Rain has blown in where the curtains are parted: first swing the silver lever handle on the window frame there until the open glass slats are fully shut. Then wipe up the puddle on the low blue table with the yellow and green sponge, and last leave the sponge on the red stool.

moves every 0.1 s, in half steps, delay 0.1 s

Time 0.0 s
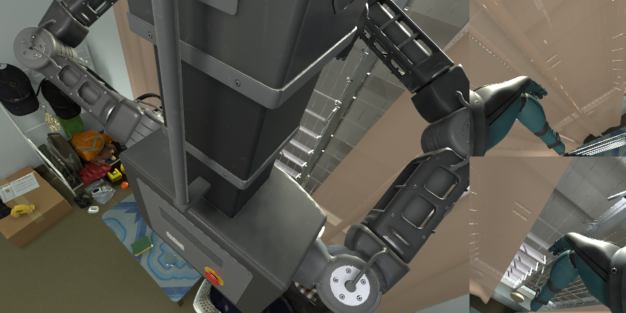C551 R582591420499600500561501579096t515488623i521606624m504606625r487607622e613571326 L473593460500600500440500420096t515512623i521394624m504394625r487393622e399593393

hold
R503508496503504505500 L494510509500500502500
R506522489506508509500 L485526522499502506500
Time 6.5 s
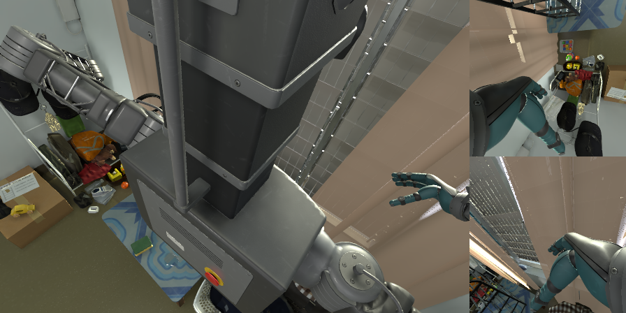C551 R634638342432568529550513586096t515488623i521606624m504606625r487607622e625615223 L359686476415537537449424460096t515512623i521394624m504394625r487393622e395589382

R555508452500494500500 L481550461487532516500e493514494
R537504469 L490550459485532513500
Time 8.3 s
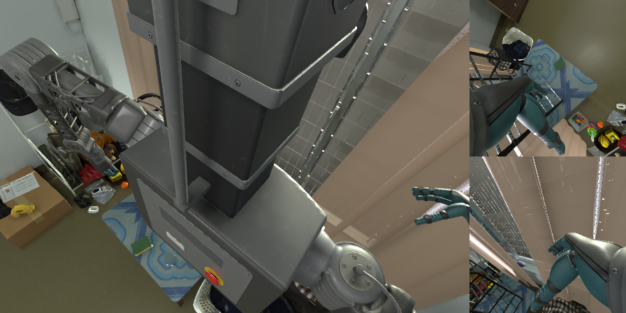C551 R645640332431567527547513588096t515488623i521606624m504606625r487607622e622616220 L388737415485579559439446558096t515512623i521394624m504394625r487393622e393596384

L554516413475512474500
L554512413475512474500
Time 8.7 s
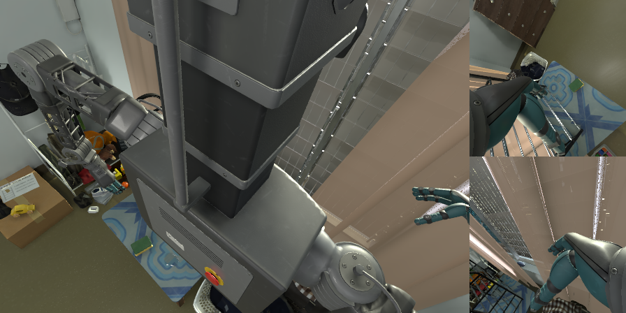C551 R645640332431567527547513588096t515488623i521606624m504606625r487607622e622616220 L402740393507591541437473573096t515512623i521394624m504394625r487393622e395599389

L550494414475508474500
L545492421476508477500
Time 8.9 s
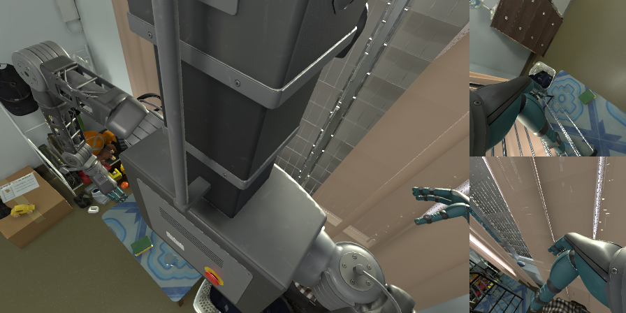C551 R645640332431567527547513588096t515488623i521606624m504606625r487607622e622616220 L406739385515593534437482576096t515512623i521394624m504394625r487393622e395599390

L534492442481506482500
L524494460486504487500
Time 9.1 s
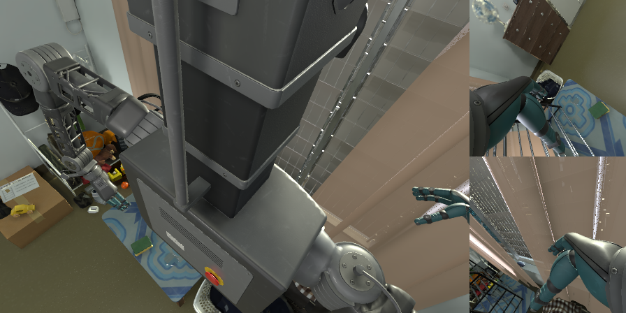C551 R645640332431567527547513588096t515488623i521606624m504606625r487607622e622616220 L411738377523594526438494578096t515512623i521394624m504394625r487393622e396601392

L512496480
hold
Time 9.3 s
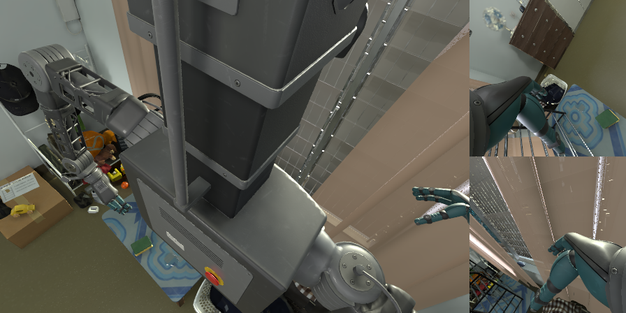C551 R645640332431567527547513588096t515488623i521606624m504606625r487607622e622616220 L413738373527594521439499579096t515512623i521394624m504394625r487393622e396602393

hold
hold
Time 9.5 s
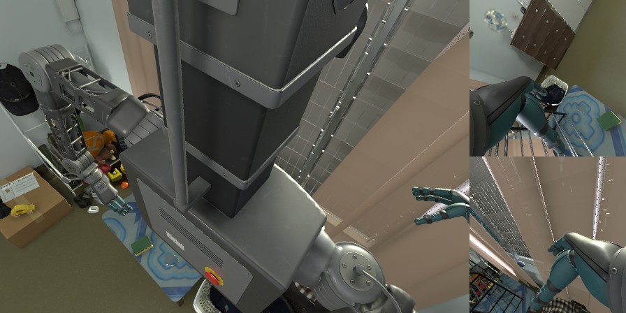C551 R645640332431567527547513588096t515488623i521606624m504606625r487607622e622616220 L413738373527594521439500579096t515512623i521394624m504394625r487393622e396602393

R500502500 L500502500
R500506500e500506500 L500506500e502506502
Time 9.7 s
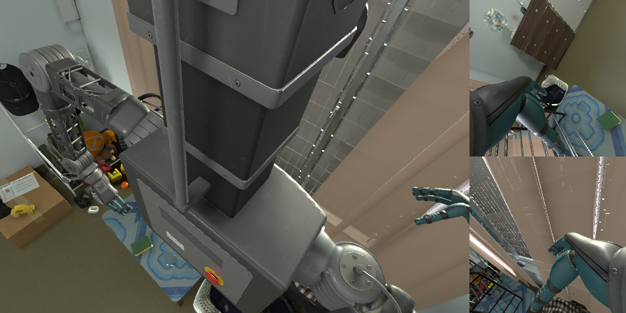C551 R645640332431567527547513588096t515488623i521606624m504606625r487607622e622616220 L413738373527594521439500579096t515512623i521394624m504394625r487393622e396602393

R500514500e500514500 L500514500e502514502
R500520500e500522500 L500522500e500522500
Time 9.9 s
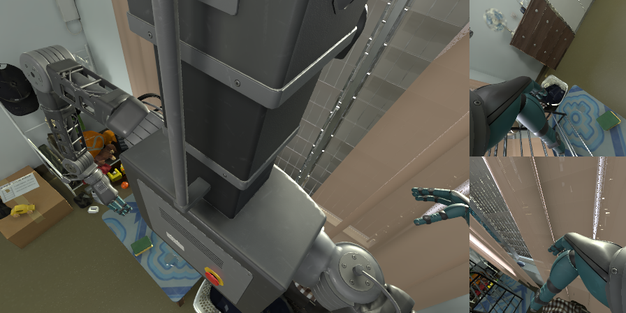C551 R645641332431567527547513588096t515488623i521606624m504606625r487607622e622616220 L413739373527594521439500579096t515512623i521394624m504394625r487393622e396603393

R500528500e500530500 L500528500e500528500
R500536500e500536500 L500534500e500534500
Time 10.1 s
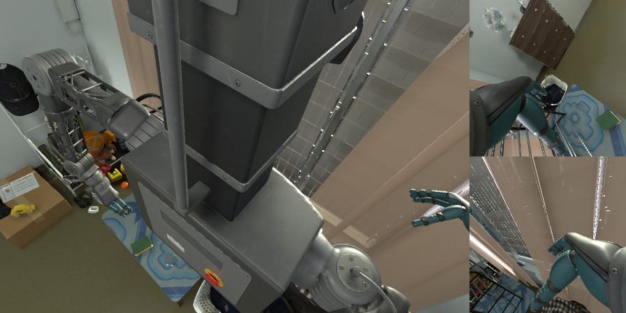C551 R645643332431567527547513588096t515488623i521606624m504606625r487607622e622619220 L413741373527594521439500579096t515512623i521394624m504394625r487393622e396605393

R500542500e500540500 L500542502e500542500
R500548500e500542500 L500548502e500548502
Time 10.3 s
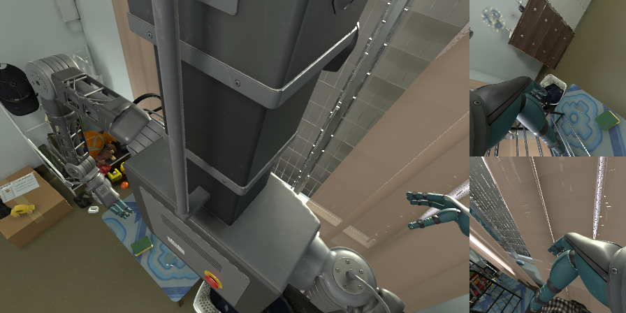C551 R645649332431567527547513588096t515488623i521606624m504606625r487607622e622625220 L413747373527594521439500579096t515512623i521394624m504394625r487393622e396611393

R500548500e500540500 L500548500e501548504
R500544500e500540500 L498544500e502544502
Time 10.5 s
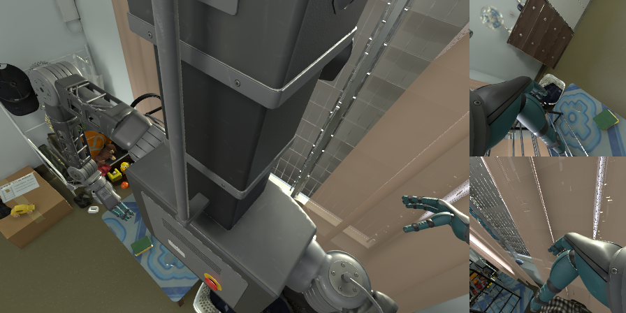C551 R645654332431567527547513588096t515488623i521606624m504606625r487607622e622629220 L413752373527594521439500579096t515512623i521394624m504394625r487393622e396617394

R500548500e500544500 L500548498e500548500
R500546500e500546500 L500546500e500544498
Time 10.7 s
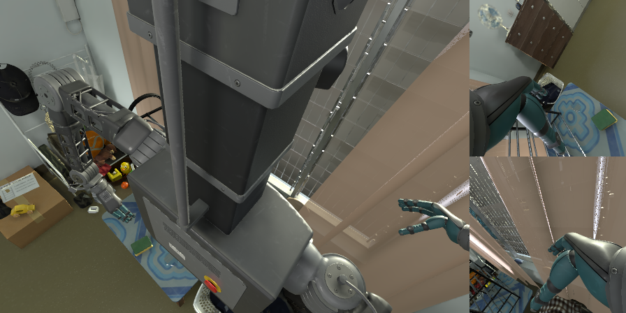C551 R645658332431567527547513588096t515488623i521606624m504606625r487607622e622631220 L413756373527594521439500579096t515512623i521394624m504394625r487393622e397619394

R500546500e500546500 L500546500e500546500
R500544500e500546500 L500544500e500544500
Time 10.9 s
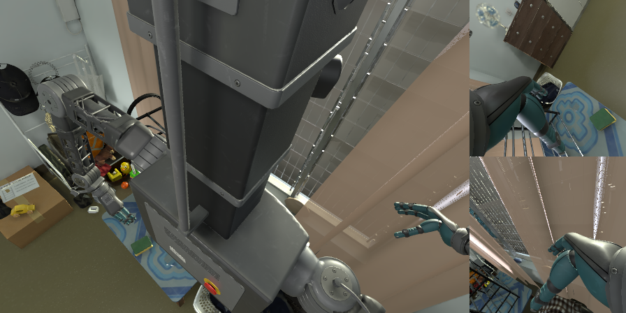C551 R645663332431567527547513588096t515488623i521606624m504606625r487607622e622636220 L413761373527594521439500579096t515512623i521394624m504394625r487393622e396624394

R500544500e500546500 L500544500e500544500
R500544500e500544500 L500544500e500544500
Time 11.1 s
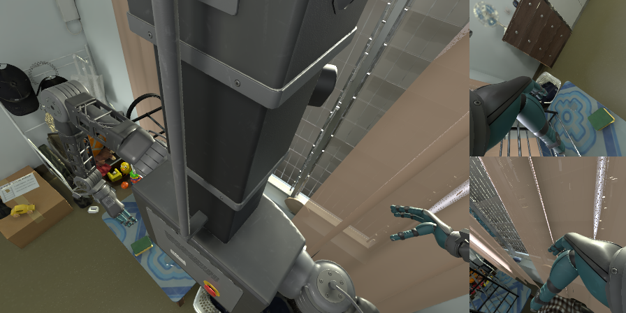C551 R645667332431567527547513588096t515488623i521606624m504606625r487607622e622641220 L413766373527594521439500579096t515512623i521394624m504394625r487393622e396629394

R500542500e500542500 L500542500e500542500
R500544500e500542500 L500542500e500542500
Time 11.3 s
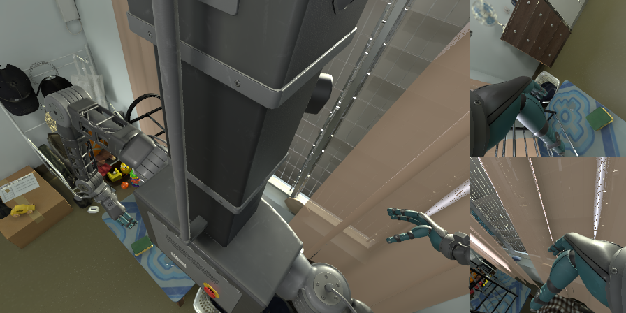C551 R645672332431567527547513588096t515488623i521606624m504606625r487607622e622646220 L413770373527594521439500579096t515512623i521394624m504394625r487393622e396634394

R500542500e500542500 L500542500e500542500
R500540500e500542500 L500540500e500540500
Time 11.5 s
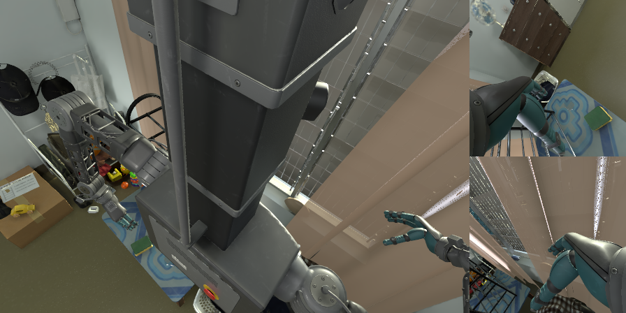C551 R645678332431567527547513588096t515488623i521606624m504606625r487607622e622653220 L413776373527594521439500579096t515512623i521394624m504394625r487393622e396641394

R500538500e500540500 L500540500e500538500
R500540500e500540500 L500540500e500540500
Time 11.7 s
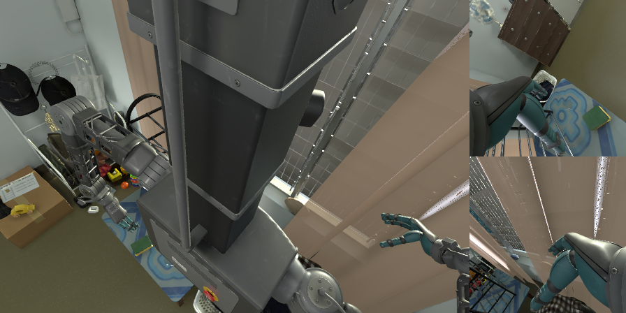C551 R645682332431567527547513588096t515488623i521606624m504606625r487607622e622657220 L413780373527594521439500579096t515512623i521394624m504394625r487393622e396645394

R500540500e500540500 L500540500e500540500
R500538500e500540500 L500538500e500538500
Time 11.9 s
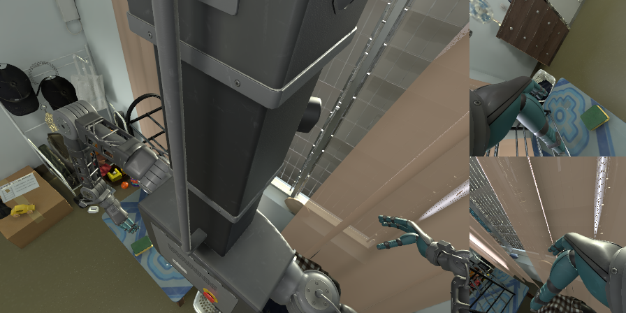C551 R645685332431567527547513588096t515488623i521606624m504606625r487607622e622659220 L413784373527594521439500579096t515512623i521394624m504394625r487393622e396647394

R500538500e500540500 L500538500e500538500
R500540500e500540500 L500538500e500538500
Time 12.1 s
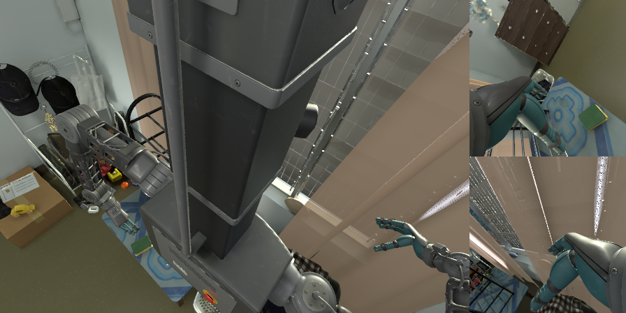C551 R645691332431567527547513588096t515488623i521606624m504606625r487607622e622665220 L413789373527594521439500579096t515512623i521394624m504394625r487393622e396653394

R500538500e500538500 L500538500e500538500
R500538500e500536500 L500538500e500538500
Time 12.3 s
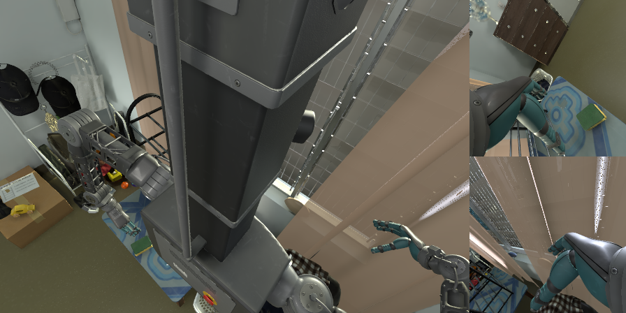C551 R645694332431567527547513588096t515488623i521606624m504606625r487607622e622668220 L413792373527594521439500579096t515512623i521394624m504394625r487393622e396655394

R500538500e500538500 L500538500e500538500
R500540500e500540500 L500540500e500540500
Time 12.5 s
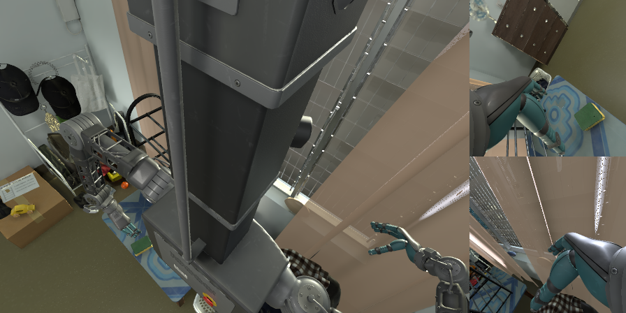C551 R645698332431567527547513588096t515488623i521606624m504606625r487607622e622671220 L413796373527594521439500579096t515512623i521394624m504394625r487393622e396659394

R500538500e500540500 L500540500e500538498
R500542500e500542500 L500542500e500542500
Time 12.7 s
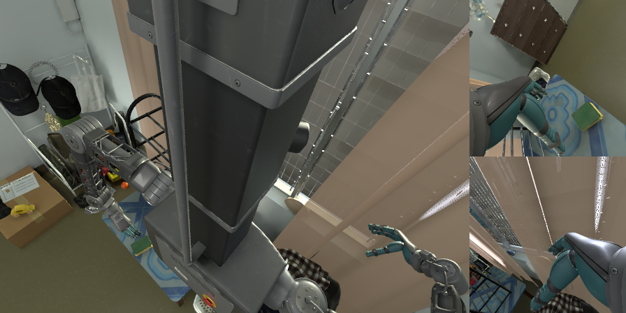C551 R645703332431567527547513588096t515488623i521606624m504606625r487607622e622678220 L413801373527594521439500579096t515512623i521394624m504394625r487393622e396666394

R500544500e500544500 L500542500e500542500
R500542500e500542500 L500544500e500542500
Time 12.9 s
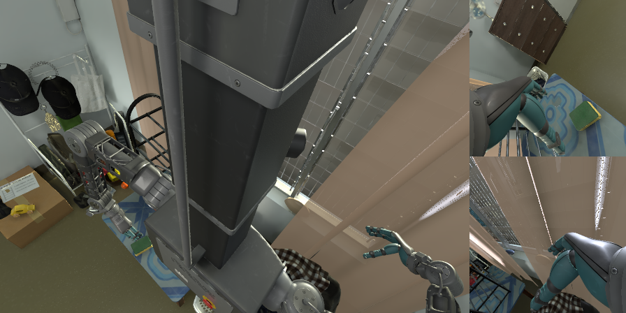C551 R645707332431567527547513588096t515488623i521606624m504606625r487607622e622680220 L413805373527594521439500579096t515512623i521394624m504394625r487393622e396668394

R500542500e500544500 L500542500e500542500
R500542498e500542500 L500540498e500540500
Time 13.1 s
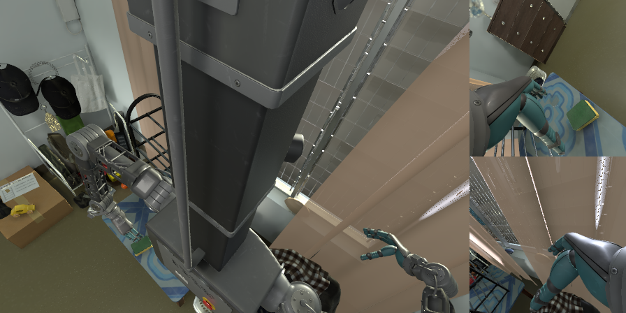C551 R645712332431567527547513588096t515488623i521606624m504606625r487607622e622687220 L413810373527594521439500579096t515512623i521394624m504394625r487393622e396675394

R500540500e500540500 L500540500e500540500
R500542500e500540500 L500542500e500542500
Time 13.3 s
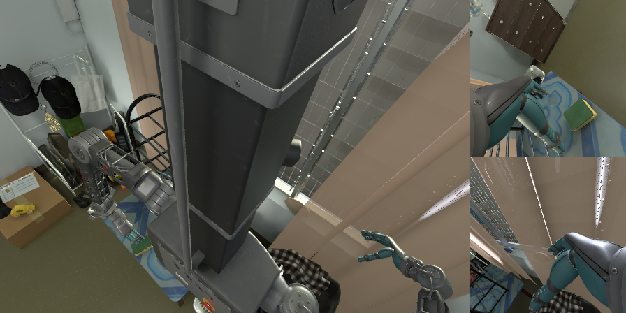C551 R645716332431567527547513588096t515488623i521606624m504606625r487607622e622689220 L413814372527594521439500579096t515512623i521394624m504394625r487393622e396677394

R500542500e500542500 L502542500e500542500
R500538500e500542500 L500538500e500538498
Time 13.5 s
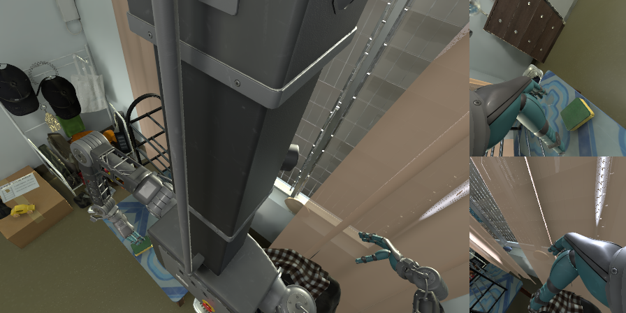C551 R645720332431567527547513588096t515488623i521606624m504606625r487607622e622694220 L413818373527594521439500579096t515512623i521394624m504394625r487393622e396682394

R500532500e502544500 L500532500e499530494
R500524500e502534500 L500524500e499522496
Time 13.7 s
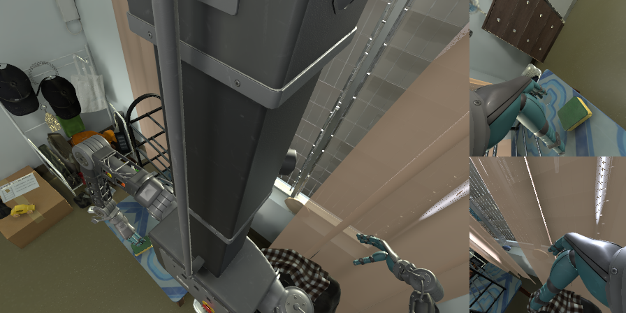C551 R645725332431567527547513588096t515488623i521606624m504606625r487607622e622701220 L413823372527594521439500579096t515512623i521394624m504394625r487393622e396687393

R500514500e500520500 L500516502e500516498
R500508500e500506498 L500510500
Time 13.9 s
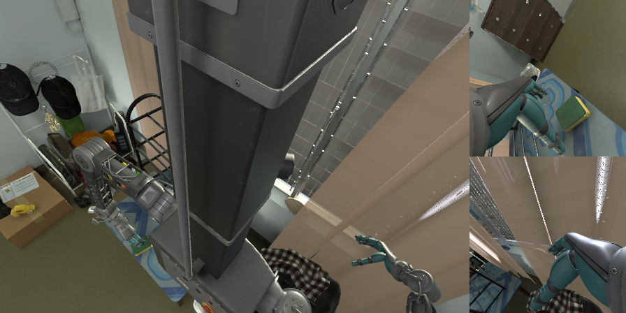C551 R645726332431567527547513588096t515488623i521606624m504606625r487607622e622703220 L413824373527594521439500579096t515512623i521394624m504394625r487393622e396689393

Re500502500
hold
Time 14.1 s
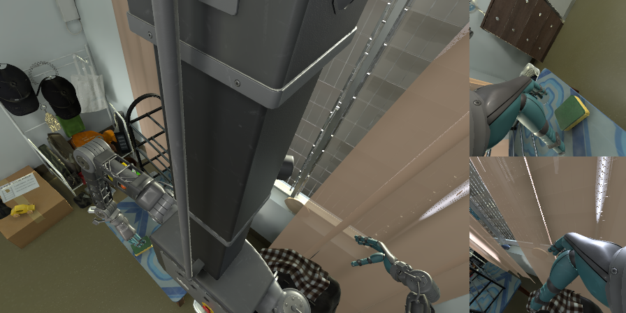C551 R645727332431567527547513588096t515488623i521606624m504606625r487607622e622703220 L413825373527594521439500579096t515512623i521394624m504394625r487393622e396690393

hold
hold
